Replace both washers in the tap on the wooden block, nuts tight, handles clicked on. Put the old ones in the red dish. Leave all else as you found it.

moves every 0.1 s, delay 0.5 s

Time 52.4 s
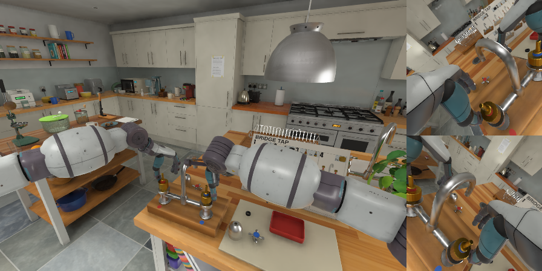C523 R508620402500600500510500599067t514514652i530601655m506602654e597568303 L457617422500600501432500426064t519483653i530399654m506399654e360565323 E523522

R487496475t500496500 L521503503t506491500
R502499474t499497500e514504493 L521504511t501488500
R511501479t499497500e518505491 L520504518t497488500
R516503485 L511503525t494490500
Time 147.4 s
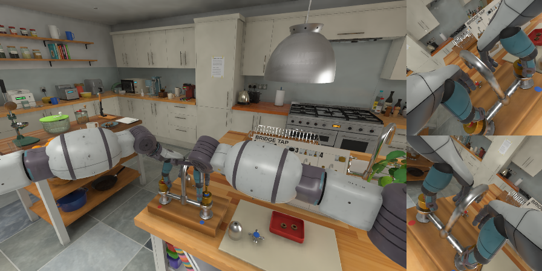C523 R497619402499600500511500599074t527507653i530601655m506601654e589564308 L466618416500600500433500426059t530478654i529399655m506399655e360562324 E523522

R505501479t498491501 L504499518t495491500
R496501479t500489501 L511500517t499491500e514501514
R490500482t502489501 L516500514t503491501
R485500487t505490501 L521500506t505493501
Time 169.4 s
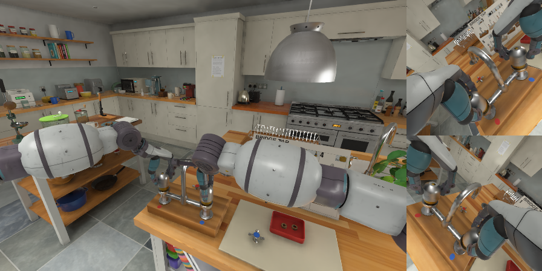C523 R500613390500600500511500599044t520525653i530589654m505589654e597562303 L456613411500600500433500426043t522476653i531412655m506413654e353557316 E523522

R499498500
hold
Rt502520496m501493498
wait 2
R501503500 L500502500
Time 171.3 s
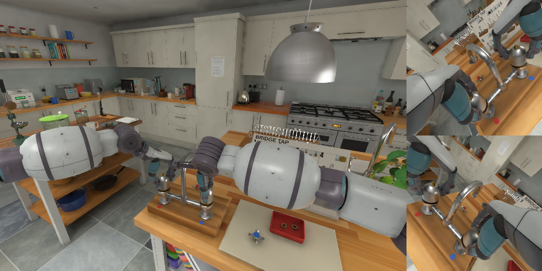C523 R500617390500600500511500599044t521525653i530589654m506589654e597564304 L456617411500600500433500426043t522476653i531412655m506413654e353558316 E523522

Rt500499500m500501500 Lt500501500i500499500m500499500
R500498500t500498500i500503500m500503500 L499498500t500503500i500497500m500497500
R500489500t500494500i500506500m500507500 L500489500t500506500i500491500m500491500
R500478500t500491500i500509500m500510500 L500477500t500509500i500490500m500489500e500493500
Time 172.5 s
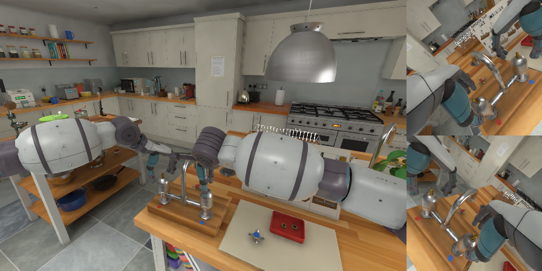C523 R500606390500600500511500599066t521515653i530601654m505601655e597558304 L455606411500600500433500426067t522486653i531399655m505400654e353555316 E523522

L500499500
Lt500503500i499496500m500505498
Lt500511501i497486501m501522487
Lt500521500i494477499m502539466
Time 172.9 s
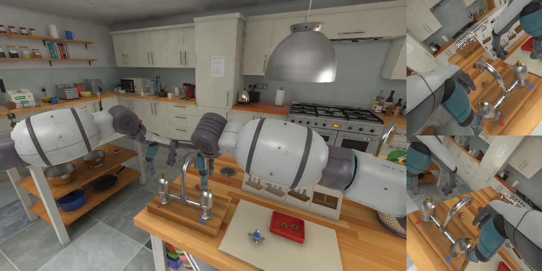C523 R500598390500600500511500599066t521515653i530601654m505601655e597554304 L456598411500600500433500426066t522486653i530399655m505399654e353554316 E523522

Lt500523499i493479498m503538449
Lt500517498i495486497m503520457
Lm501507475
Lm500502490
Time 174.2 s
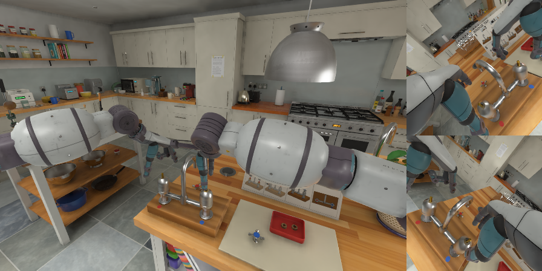C523 R500598390500600500511500599067t521514653i530602655m505600654e597554304 L456598411500600500433500426085t522514652i522370653m509446593e353554316 E523522

hold
hold
hold
hold
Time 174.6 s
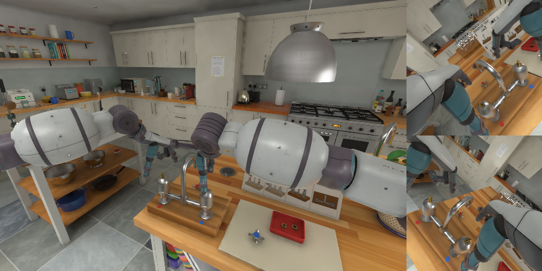C523 R500598390500600500511500599082t521489652i522627653m509556603e597554304 L456598411500600500433500426085t522514652i522370653m509446593e353554316 E523522

R505503498500498500500t500508502i500491502 L500490500t500494502i500502501
R511506496500497500500t500512502i500487502 L501480501t500490502i500505502
R516508493500496500500t500514501i500486501 L505474504500501500500t500488501i500508502
R518509492500495500500t500512500i500489500 L510475508500503500500t500489500i500510501
R519510493500495500500t500510500i500490500 L515477514500506500500t500491499i500509500
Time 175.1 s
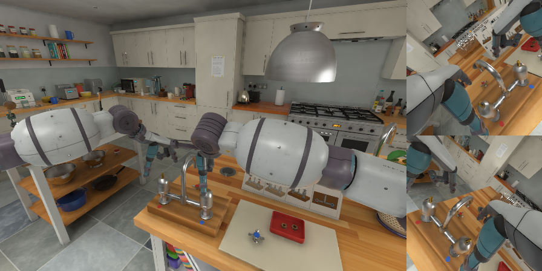C523 R500598390500600500511500599086t521486652i522629653m508554593e597554304 L456598411500600500433500426085t522514652i522370653m509446593e353554316 E523522

R519511493500495500500t500510500i500490500 L519483518500508501500t500491500i500507499
R520512492499494500500t500511500i500489500 L524493523500509500500t500490500i500507499e526498526
R522512491499494500500t500511500i500489500 L528501527500511500500t499489500i499509500
R523512491500494501500t500510500i500489500 L531504529500512500500t499489500i499510500
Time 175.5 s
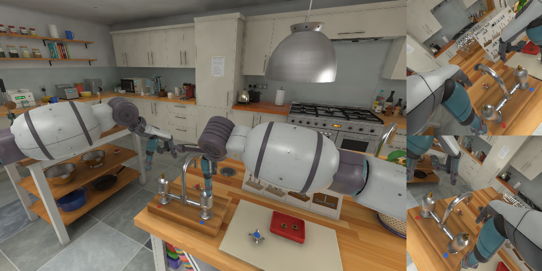C523 R505601388500600500506500600065t522499653i522615654m508554593e602555302 L457590412500600500432500427069t522502654i522380656m509446593e354553318 E523522

R522512491500494501500t500510500i500489500 L532506529500512500500t500490500i500511500
R523512491500494500500t500509500i500495500 L531506528501512500500t500491500i500511500
R522512491500494500500t500508500i500496500 L530506528501512500500t500492500i501510500
R522512491500494500500t500500499i500497500m500500499 L528508527501511500500t500493500e539502523
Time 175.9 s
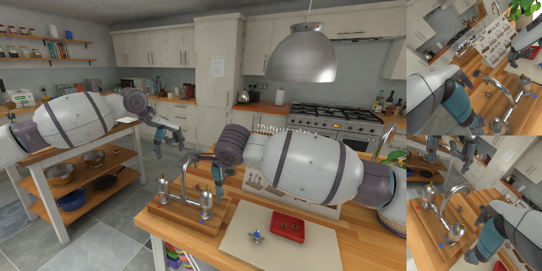C523 R513605385501600500498500600046t521512653i522601654m508554593e610558297 L465585420500600500424500436052t522490653i522390655m509446593e363552326 E523522

R521512490499493500500t500505499i501490499m500500497e518510481 L527513525500510500500t500498499i500505499m500500499
R522511491499493500500t500501500i500499500m500501500 L522519521501508501500t500502500i500502500m500499500
R522514490499494501500t500503500i500498500m500500501 L517529516501506501500t500499500i500504500
R522511491500494500500t500500501i500504501 L510534509501504500500t500497500
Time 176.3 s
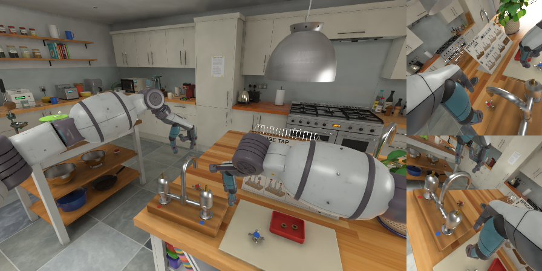C523 R523611380500600501488499599027t521525653i522591654m509554593e621561287 L479587433500600499412500452031t521477653i521405655m509446593e382555341 E523522

R521510491500494500500i500502500 L503539503t501488498i501511498m500500497
R520511491500494500500 L499542500t500499500i500501500m500501500e497515497
R519511491500495500500 L499542499
R518510493500495500500 L500539499m500500502
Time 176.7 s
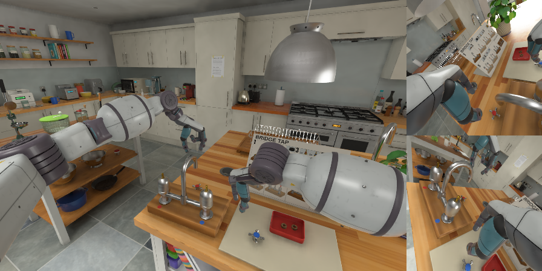C523 R531616377500600500480500598023t521528653i522586654m509555592e627564282 L488594442500600499407499463028t521475653i522409655m509446593e394556348 E523522

R517509494500495501500 L500537500
R515508494500496501500 L500532500
R513507494500497500500 L500526500
R508505496499498500500 L500515500
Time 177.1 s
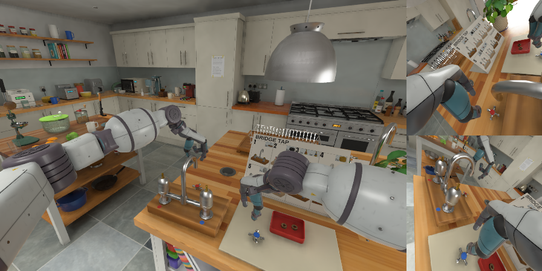C523 R539620373500600500471500596024t521527654i523588654m509554593e634566273 L490610443500600500406500465018t522469653i523415654m509446592e397563349 E523522

hold
hold
hold
hold
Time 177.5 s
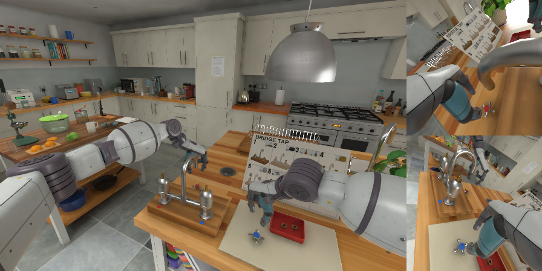C523 R546624371500600501465499594024t521528654i523588654m509554593e639568267 L490624443500600500406500465023t521473653i522412655m509446593e397569348 E523522

hold
R500513500 L500513500e501502500
R499527500 L500527500e502507499
R499542500 L500541500
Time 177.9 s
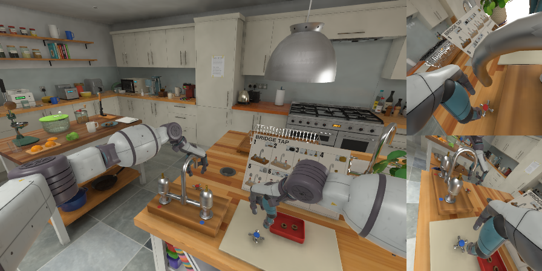C523 R547625370500600500464500593024t521528654i523588654m509554593e640568265 L490627443500600500406500465023t521473653i522412655m509446593e397571347 E523522

R500544501t500503499 L500544501t500497500i500502500
R500538500t500506500i500497501 L500538500t500494500i500505500
R500525499 L500525500
R501511499t500504500i500495500 L501510500t500495500i501505500
Rt500505500i501493500 L500504499t500496500i501505500
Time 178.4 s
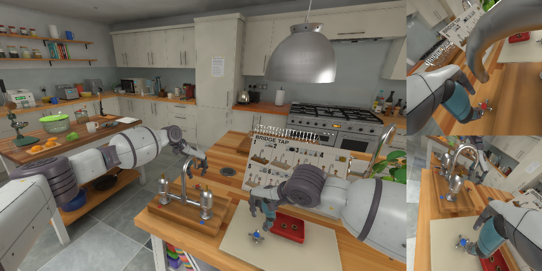C523 R547630370500600500464500593024t521528654i523588654m509554593e639571266 L490632443500600500406500465023t521473653i522412655m509446593e398572348 E523522

Ri501493500 Lt500496500i501505500
Rt500504500i501494500 Lt500496500i500505500
Rt500504500i501493500 Lt500496500i500505500
Rt500505500i500498500 Lt500501500i500501500
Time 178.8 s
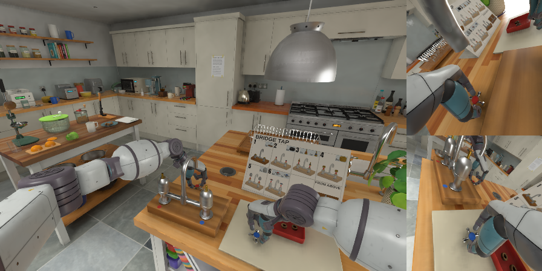C523 R547645370500600500464500593017t522533654i523586655m509554593e638579264 L490647443500600500406500465016t521467653i523416655m509446593e400580346 E523522

Rt500505498i500494498m500500499 Lt500494498i501506498m500500498
Rt500510497i501489496m500500496 Lt501487496i502513496m500501496
Rt500507497i501491497 Lt502482495i503517495
Rt500508498i501491498m500500496 Lm500500496
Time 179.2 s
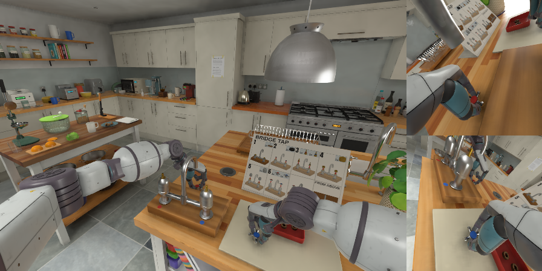C523 R547646370500600500464500593010t522537653i524579655m509554593e638579264 L490648443500600500406500465010t521463653i523421655m509446593e400580347 E523522

Rt501508498i501492498m500500496 Lm500500496
Rm500500496 Lm500500496
Lm500500496
Rm500500496
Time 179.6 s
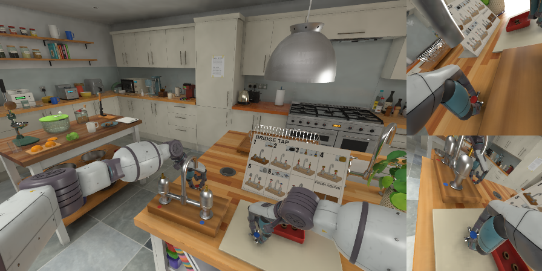C523 R547646370500600500464500593008t521538653i523577655m509554590e638579264 L490648443500600500406500465007t521462653i524423655m509446591e400580347 E523522

R500499500 L500498500m500500496
R500492500m500500496 L500489500
R500483500 L500477500m500500496e496487502
R500474500m500501497 L500460500
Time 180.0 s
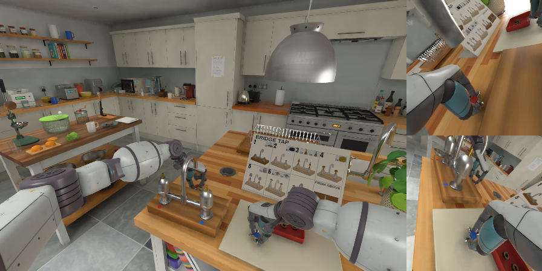C523 R547646370500600500464500593008t521538653i523577655m509554586e638579264 L490648443500600500406500465006t521462653i524423655m509446586e400580347 E523522

R499469499 L500450499m500499498
R499463500t501510498i501491498 L500444499
R499459500t502511497i502489497 L500443500e497475503
R498458501t502513497i502487497 L500443501e499474504
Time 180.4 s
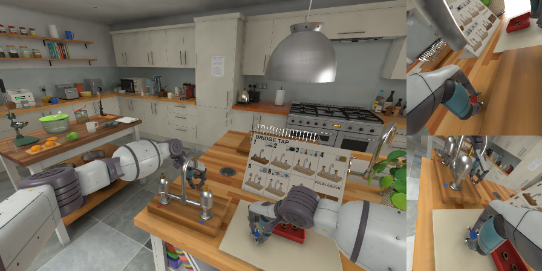C523 R547643370500600500464500593008t521538653i523577655m509555581e638578264 L490644443500600500406500465006t521462653i524423655m509446581e399577346 E523522

R496458502t502514496i503485495 L501442501e500475504
R487464506t502516496i503484495e494479514 L501443500e502477504
R477470510t502518495i503482494 L500443500e503477504
R470473513i502483494 L500441501e505476503
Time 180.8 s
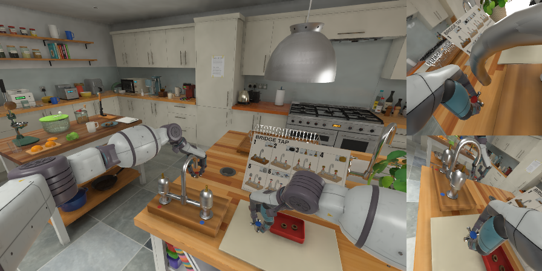C523 R547631370500600500464500593008t521538653i523577655m509555579e639573265 L490625443500600500406500465007t521462653i524423655m509445579e397571347 E523522

R467478514 L498445499e505477503
R466479516 L490452491
R465480516 L480465481
R464481515 L468486472
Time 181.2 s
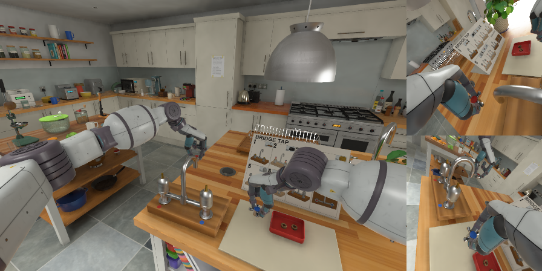C523 R544614371500600500464500593007t522538653i525576655m509555579e639564268 L490601443500600500406500465007t521462653i524423655m509445579e397561349 E523522

R463479515 L460502466
R463480515 L456512463e449505469
R464482515 L457514462e450503466
R467485515 L459512462e453502465
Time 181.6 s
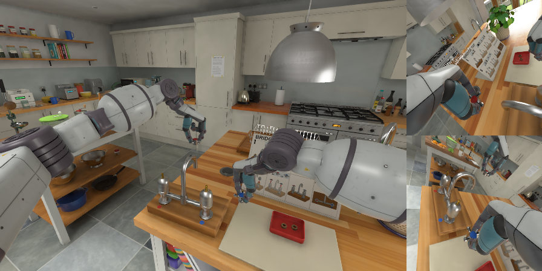C523 R528605378500600499464501593007t522539653i524576655m509555579e627558281 L486579439500600500406500465007t521462653i524423655m509445579e394551348 E523522

R469491514501500500500 L461516463t504483495m500499500e457504464
R473497512 L467525470e464505467
R479501510 L475534478e473505473
R488513505 L486539488
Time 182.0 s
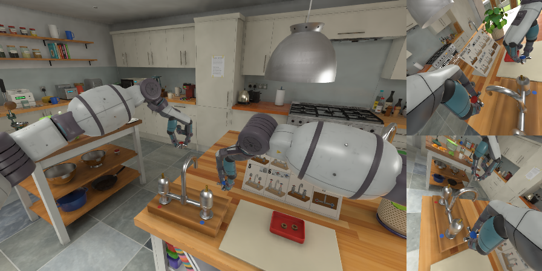C523 R516598384500600499464501593007t522539653i524576655m509555579e620554290 L472580427500600501406500465007t521462653i524423655m509445579e379553339 E523522

R497517503 L496530496
R501512501 L502516500
L502506500499500500500
hold
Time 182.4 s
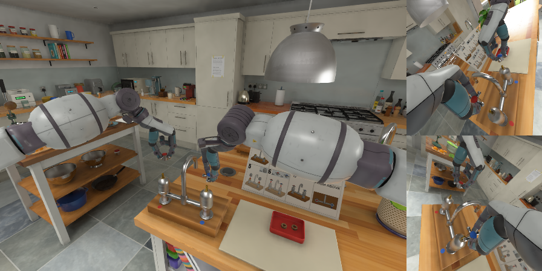C523 R504594390500600500464500593007t522539653i524576655m509555579e608551298 L457588414500600501406500465007t522462653i524423655m509444579e361554325 E523522

hold
hold
hold
hold
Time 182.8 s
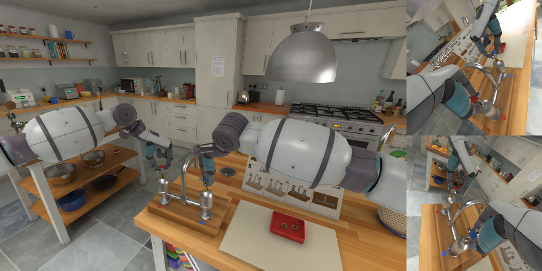C523 R501600391500600500464500593007t522539653i524576655m509555579e605554299 L455599411500600500406500465007t522462653i524423655m509444579e357556320 E523522

L500501501
hold
hold
hold
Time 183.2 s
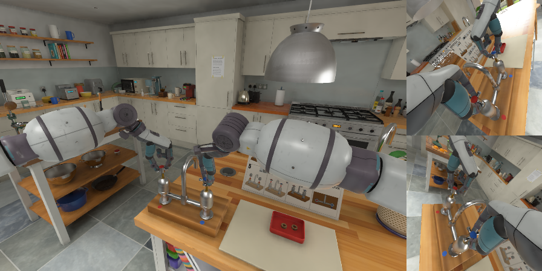C523 R501599391500600500464500593007t522539653i524576655m509555579e606554300 L455599412500600500406500465007t522462653i524423655m509444579e358557321 E523522

R501500501 L501499499
R502500501 L502499498
R502503501 L501502498
R501505500 L500506499
R500508500 L500508500
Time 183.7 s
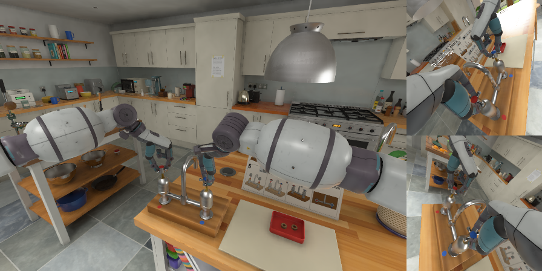C523 R501599391500600500464500593007t522539653i524576655m509555579e606554300 L455599412500600500406500465007t522462653i524423655m509444579e357557321 E523522

R499507500 L500507500
L500504500
hold
hold
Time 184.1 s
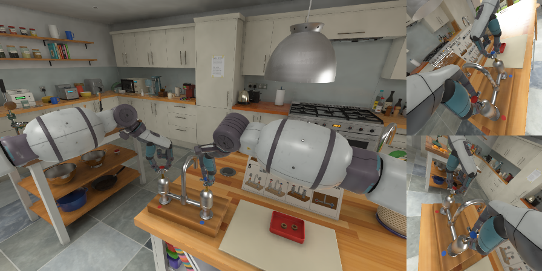C523 R502600391500600500464500593007t522539653i524576655m509555579e606554300 L455600411500600500406500465007t522462653i524423655m509444579e357557321 E523522

hold
hold
hold
R500503500
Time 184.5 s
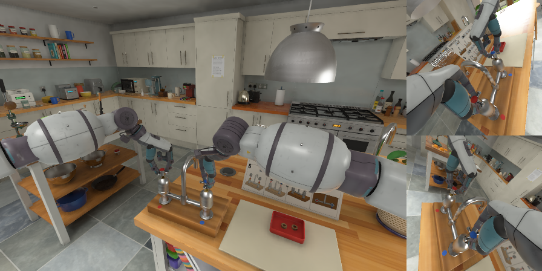C523 R502602391500600500464500593007t522539653i524576655m509555579e606556299 L455602411500600500406500465007t522462653i524423655m509444579e357557320 E523522

R500505500
hold
R500501500
hold
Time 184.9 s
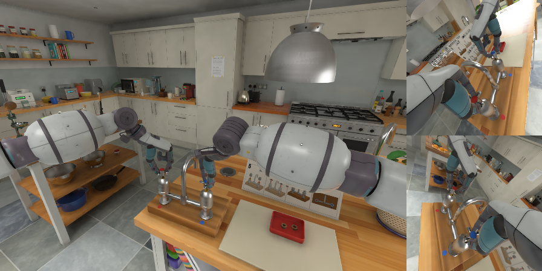C523 R502602391500600500464500593007t522539653i524576655m509555579e606556300 L455602411500600500406500465007t522462653i524423655m509444579e357557321 E523522

hold
R500504500t503522493i503480493 L500505500t503480494i503520493
R500508500t505533487i506469487 L500511500t504469488i505530487
R500511500t505535486i506467486 L500514500t505466487i506533486
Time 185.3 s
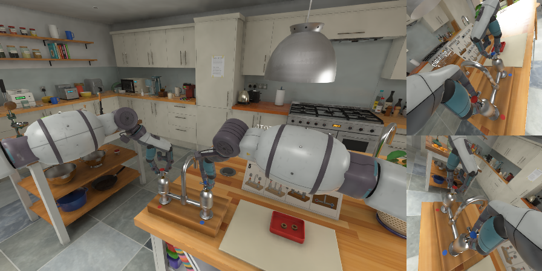C523 R502604391500600500464500593007t522539653i524576655m509555579e606556299 L455602411500600500406500465007t522462653i524423655m509444579e357557321 E523522

R500511500t505536485i506466485 L500512500t505465486i506533485
R500514500t505535486 L500515500
R500517501 L500518501
R500517501 Lt504466486i506534485
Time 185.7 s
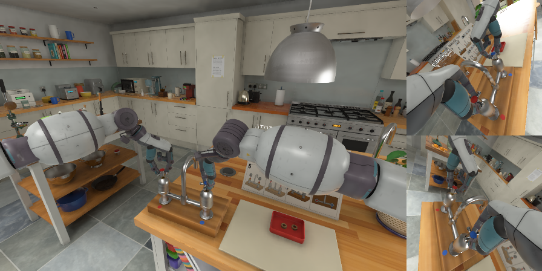C523 R502605391500600500464500593007t522539653i524576655m509555579e606557300 L455604411500600499406500465007t522461653i524424655m509444579e357558321 E523522

L500517501
R499516502
hold
hold
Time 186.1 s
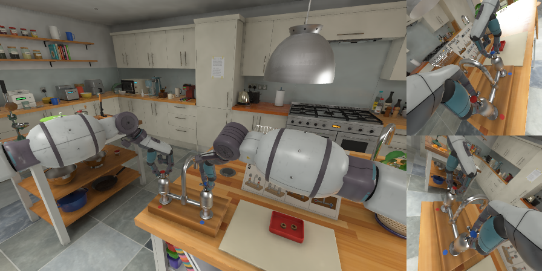C523 R502606392499600502465498594006t522540652i526576655m509555579e606558301 L455606413500600501407501464006t521461653i524424654m509444579e357559322 E523522

hold
R499511502 L499505505
R499505502 L499502505
R499500501 L499499505
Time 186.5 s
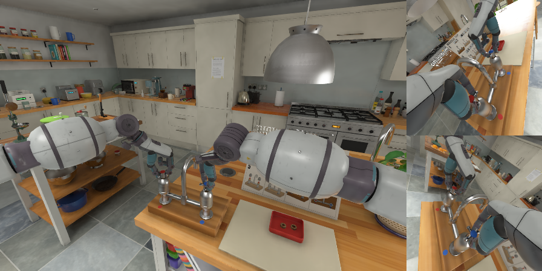C523 R502606392499600502465498594005t521541652i526577655m509555579e606558301 L455608412500600500406500465004t519460652i525426654m509444579e357559322 E523522

R499496501 L499496505
R499495501
hold
hold
R499498500t501518495i501482494 L498498504t503482495i502517494
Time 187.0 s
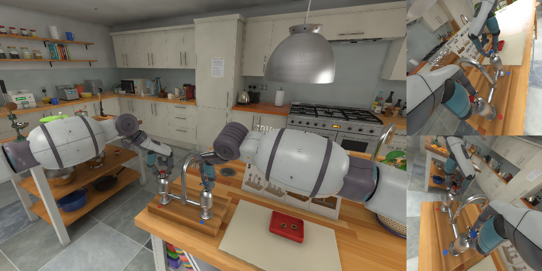C523 R502605391499600501465499594006t522540652i526576655m509555579e606557300 L455607411500600499406500465005t519460652i525426654m509444579e357559321 E523522

R499500500t500501500i500499500 L498500503t500501500i500501500
Rt500499500i500501500 Li500499500
hold
Ri500501499 Lt500500499i500500499
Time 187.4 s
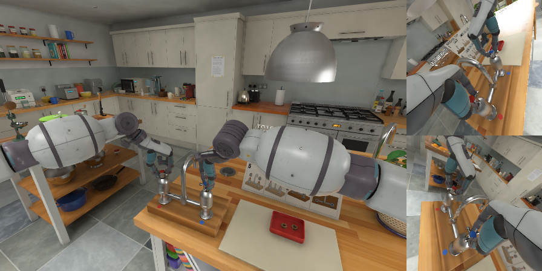C523 R502605391500600501465499593006t522540653i526576655m509555579e606557299 L455607410500600499406499465005t520461652i525426654m509444579e357559320 E523522

R500502500t500500499 L499500502
R500492500t501496499i500505500m500500501 L499490502t500504500i499497500m500500501
R500479499t500492500i498509500m500499506 L499478501t500509501i497491500m500501506e500492501
R500465496t500491500i497509500m500500507 L497464498t501510501i497488500m500502509
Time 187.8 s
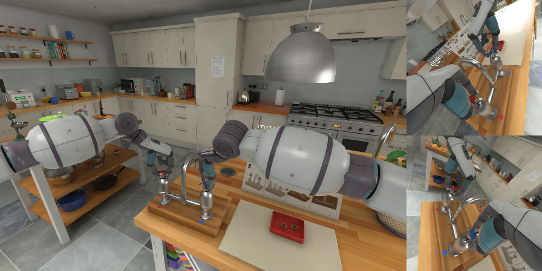C523 R502604391500600501464499593009t521537654i526577656m509555579e606557300 L455607411500600499406500465009t520463653i526423655m509444579e357559320 E523522

R502458490t500498501i498501500m500500507 L492458494t501502501i498496500m500502509
R504460477t500498500i499501500m500500507 L481461487t501501500i499498500m500500507
R506470464t500496500i499504500m500499506 L470470480t500503500i499497500m500499505
R507479456t500492500i498509500m500500503 L462478476t500508500i499493500m500500503
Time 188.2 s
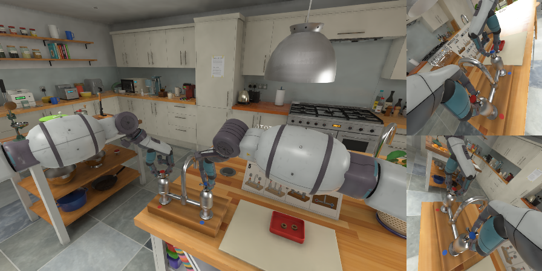C523 R502603391500600500464500593012t521536653i526579655m509555579e606556299 L455605411500600499406500465011t520464652i525421654m509444579e357558320 E523522

R508482453t500490500i499510500m500500502 L460481475t500510500i499490500m500500502
R508484453t500489500i499511500 L459484475t501511500i500489500
R508485454t500490500i500509500 L461485476t501510500i500491500
R506487462m500500501 L467487480
